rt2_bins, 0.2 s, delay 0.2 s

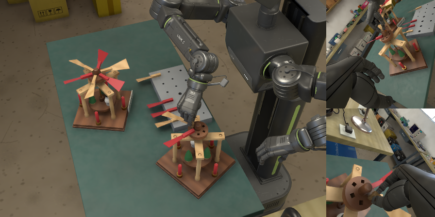R 397 194 232, 1 0 -100, 74 68 1, 0, tips 13 31 105, 13 49 106, 5 37 53, -8 36 47, -19 35 43. L 236 423 262, 0 0 -100, -82 58 0, 36, tips 12 -15 104, 18 -63 105, 3 -64 105, -10 -64 102, -23 -66 92. Base. Camera 739 935 1233, -21 -62 -75, -94 33 -1

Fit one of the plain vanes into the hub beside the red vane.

0 128 128 127 130 128 128 255 128 128 128 128 128 128 128 128 128 128 128 128 128 128 128 128 128 128 128 128 128 141 128 128 128 128 128 128 128 128 128 128 128 128 128 128 128 128 128 128
